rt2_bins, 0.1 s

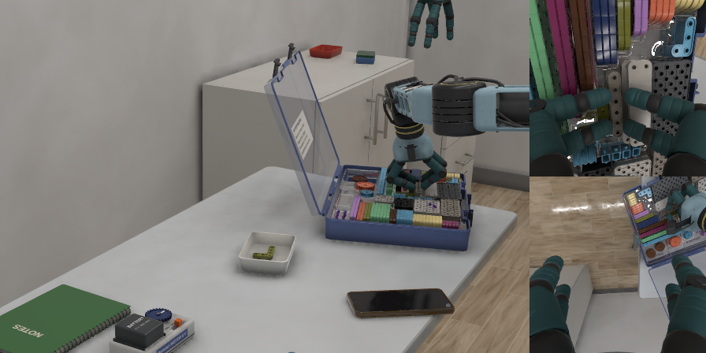R 558 -193 1092, 0 0 -100, 6 100 0, 112, tips 19 -66 131, 19 66 131, -19 66 131, -19 -66 131. L 499 -19 794, -14 -24 -96, -94 -28 21, 10, tips 19 13 110, 19 -13 109, -19 -13 109, -19 13 109. Camera -76 1718 1413, 46 -83 -32, -87 -49 2

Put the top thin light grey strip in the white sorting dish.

0 128 128 128 128 128 128 0 128 128 128 128 128 128 128 128 128 128 128 128 128 128 127 128 128 128 232 128 128 128 128 128 128 128 128 128 128 128 128
